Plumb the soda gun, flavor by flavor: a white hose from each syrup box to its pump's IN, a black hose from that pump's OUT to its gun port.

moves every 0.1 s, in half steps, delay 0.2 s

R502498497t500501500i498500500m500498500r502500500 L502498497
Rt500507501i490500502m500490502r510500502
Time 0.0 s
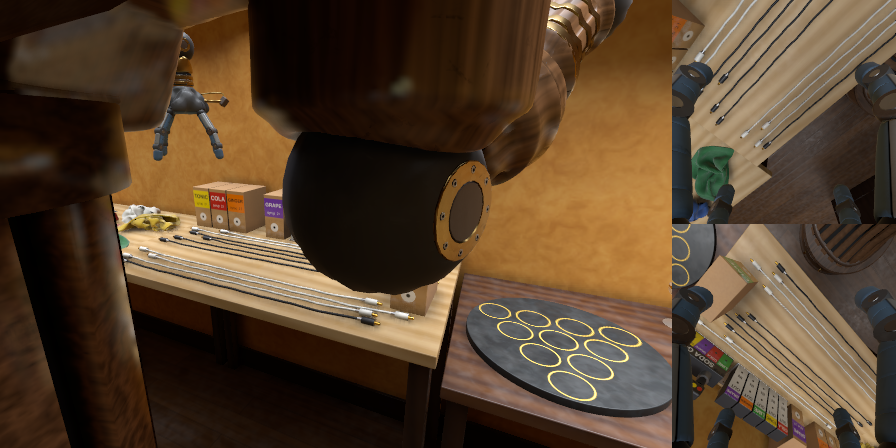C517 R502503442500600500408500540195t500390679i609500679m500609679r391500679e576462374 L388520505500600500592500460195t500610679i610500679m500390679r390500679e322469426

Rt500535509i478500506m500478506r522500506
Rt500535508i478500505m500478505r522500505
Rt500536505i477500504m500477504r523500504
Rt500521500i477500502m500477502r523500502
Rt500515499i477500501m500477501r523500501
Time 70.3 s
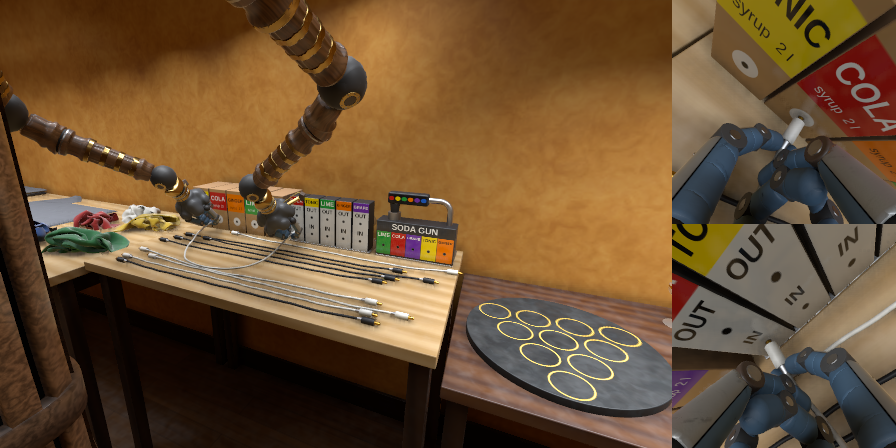C517 R456595539528572563471569434000t500523643i512504675m500476604r489504674e500477445 L373594577528572563529431566000t500479643i511495674m500524607r489495674e277492484

R520492525t500510484 L512492525
R518494524 L512492525
R518494524t500510485 Lt500489484
R514496519 L510496518t500489485
R514492519t500510487 L507492519
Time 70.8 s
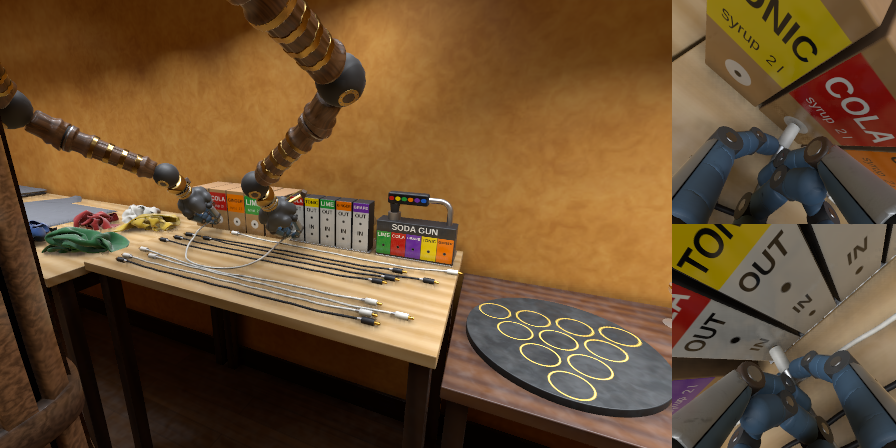C517 R457594541528573563471569434000t500523642i512509674m500476604r489509673e499477445 L374593580528573563530431566000t500479644i512490674m500524607r489490673e279490486

R513492520 L506492520
R512492522 L506492520
hold
R513490520 L507492519
R512492518 L508492517
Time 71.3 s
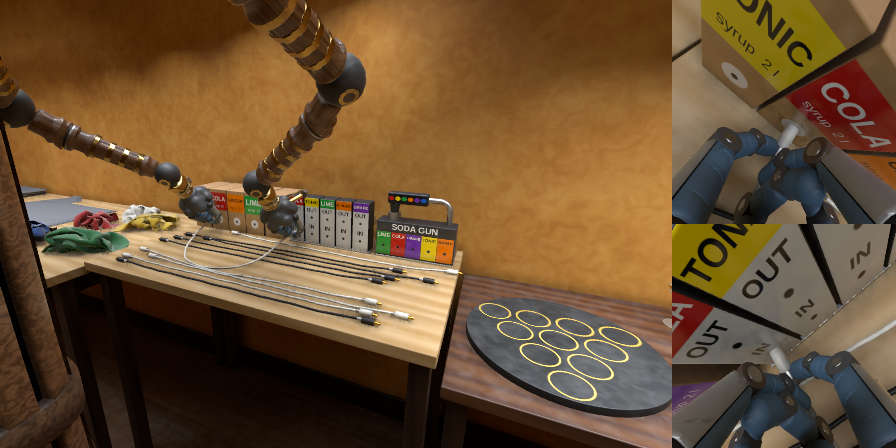C517 R458594542528573562471568433000t500523643i512511674m500477605r489511673e500476445 L374593580528573563530431566000t500479644i511488673m500523608r489488673e279489487

R507496507 L503496507
R502502497 L499502494
R496508488 L495506485
R492508483 L494506480
R494504487 L497504483
Rt500510484 L499500490t500489483
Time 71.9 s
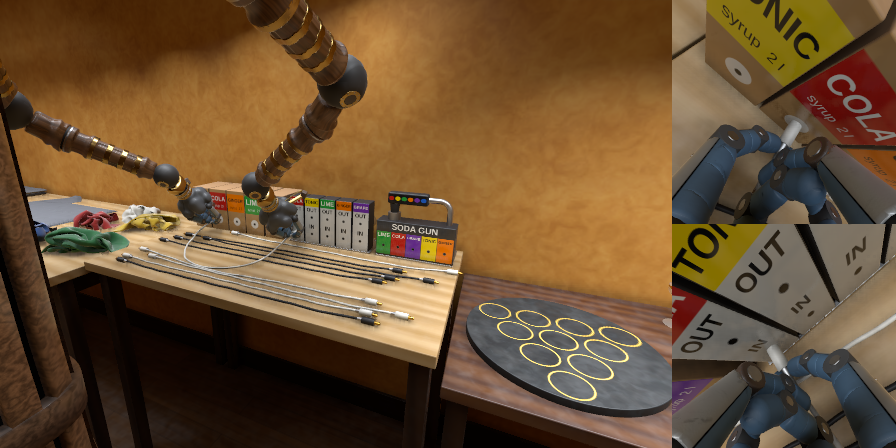C517 R457595540528572563471569434000t500522644i512504675m500477605r489503674e500478445 L373594578528572563530431566000t500479644i512497674m500523608r489497674e277492484

Ri481500488r518500488 Li482499488r518499488
R499498494t500510485 Lt500489483
Lt500489484i503500499r496500499
Li509500500r491500500
hold
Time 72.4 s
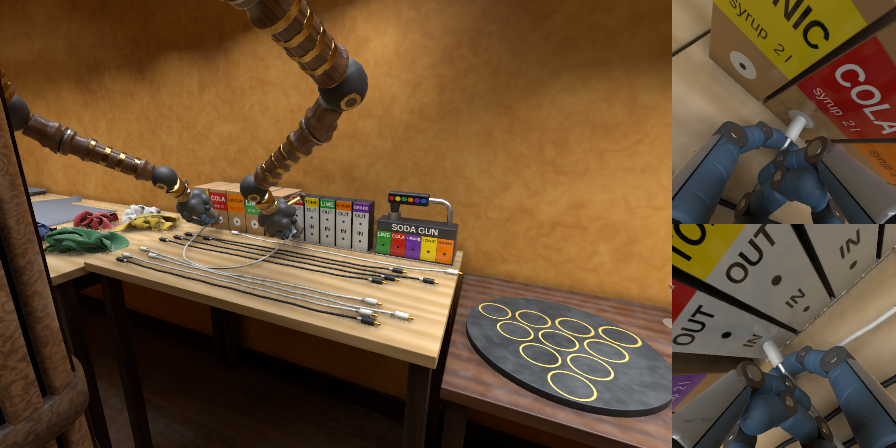C517 R456596539528572563471569434000t500523643i512500675m500476604r489500674e500478444 L373595577528572564529430566000t500479644i512500675m500524607r489500674e276492483

Lt500489483i509500500r490500501
Li503500503r496500503
Li497500502r503500502
Lt500489484i493500501r507500501
Lt500489485i495500501r505500501
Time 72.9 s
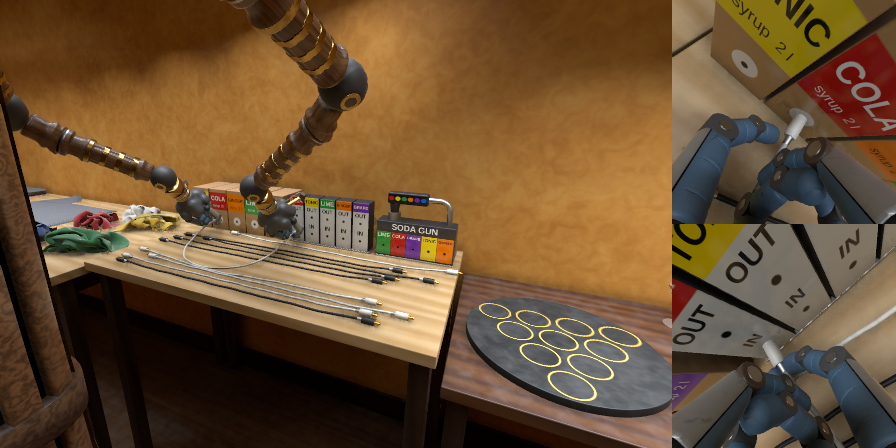C517 R456596539528572563471569434000t500523643i512500675m500476604r489500674e500478444 L372595577528572564529430566000t500479644i522500676m500524607r478500676e276492483

Li499500502m500502506r501500502
hold
hold
Lt500489483r500500501
Lt500489483
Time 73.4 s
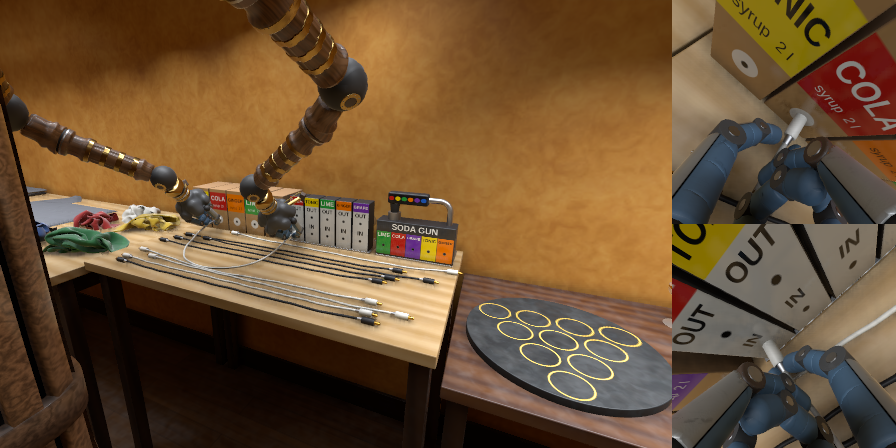C517 R456596539528572563471569434000t500523643i512500675m500477604r489500674e500478444 L372595577528572564529430566000t500479644i518500678m500523607r482500678e276492483

Ri503500499r496500499
Ri509500501r491500501 Lt500489484
Rr491501500 Lt500489485
Ri509501500r490500500
Rt500510484i503500501r496500503
Ri499500502r502500502
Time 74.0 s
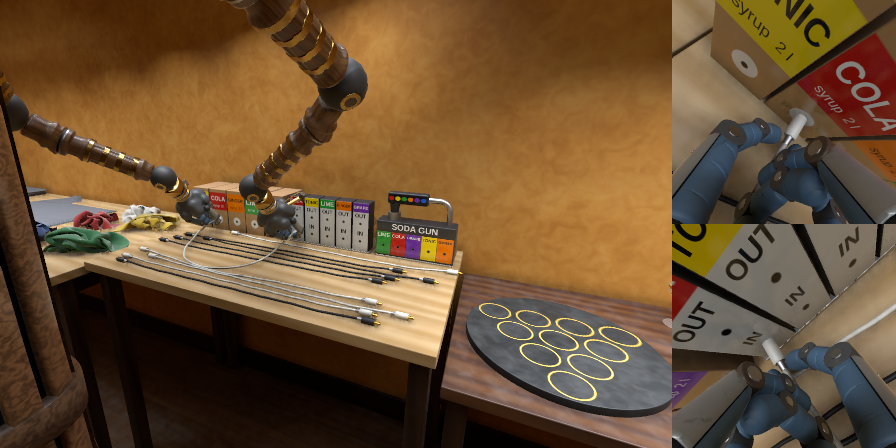C517 R456596539528572563471569434000t500523643i519500676m500477604r482500674e500478444 L372595576528572564529430566000t500479645i518500678m500524607r482500679e276492483

Ri494500501r507500501 Lt500489483
Rt500510485i495500501r505500501 Lt500489483
Rt500510486i497500501r502500502
Rr499500503 Lt500489484
Ri500500501
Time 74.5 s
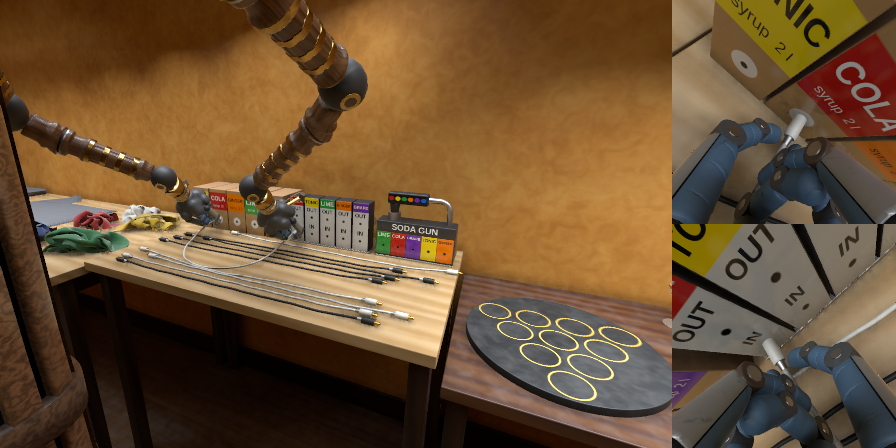C517 R456596539528572563471569434000t500523643i517500677m500476604r483500677e500478444 L373595577528572564530430566000t500478644i518500678m500524607r482500679e276492483

Lt500489484
Lt500489484
Rt500510485
R498486492t500510484 L498486492t500489483
R494460480 L493462481t500489483
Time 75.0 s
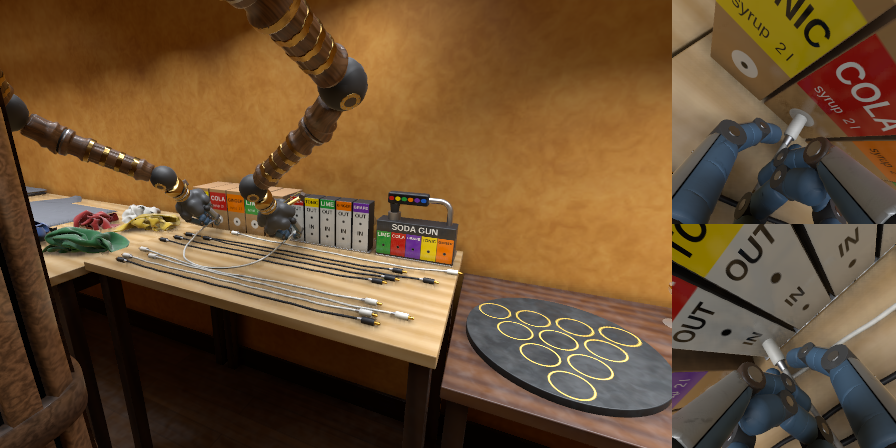C517 R456596539528572563471569434000t500523643i517500679m500476604r482500679e500478444 L373595577528572564530430566000t500479644i518500678m500523607r482500679e276492483

R489436466t500509485e521462504 L488440468
R484420456 L484426456t500489484e456464488
R485414447t500510486 L480420451t500489485e452462483
R491414441 L477418447
R509428439501512498500 L482430447494494501500
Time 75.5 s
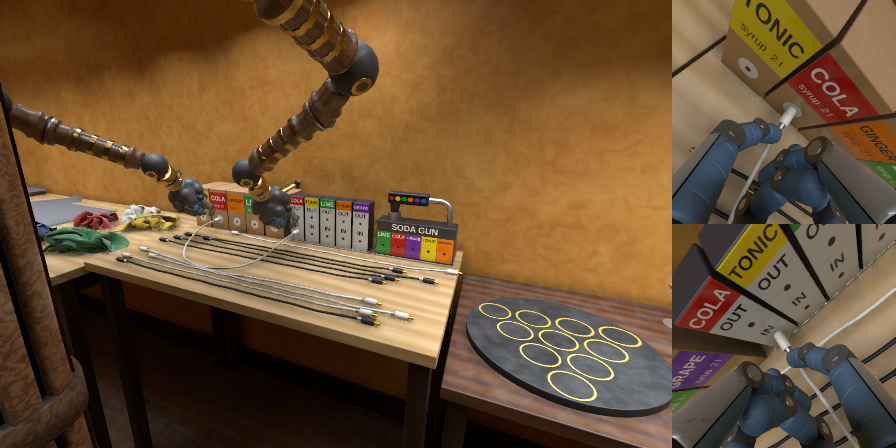C517 R453579530528572564471570434000t500523643i517500679m500476603r482500679e508468444 L369579568528572564529430565000t500479645i518500678m500524607r482500679e265484479

R533454443501530496500 L490450457487484501500
R556480448501544496500 L498470467481476504500t500489483
R573498450502552497500 L502484475473468504500
R585506451503554495500t500510485e507532483 L506492480470464506500
R589510448502552494500t500510485 L507496483470462506500t500489484
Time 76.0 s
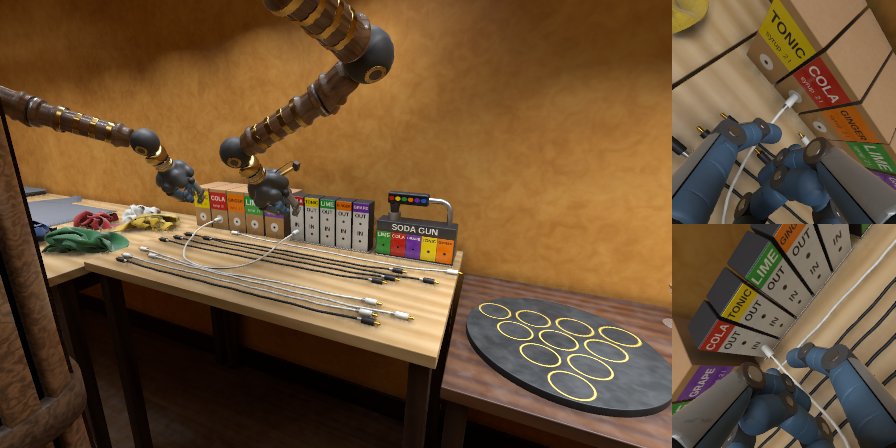C517 R463568515546570554455571446000t500523643i517500679m500476604r482500679e514467439 L365568557517580558518440578000t500478644i518500678m500524607r482500679e262476481

R588508450502552494500 L508498481472460506500
R588508450502554494500 L506502480478460505500t500489484
R589508448502554494500t500509486 L508508481490458505500
R588508450502552494500 L508514481501454506500
R588512453503552492500 L508516484510454507500t500489483
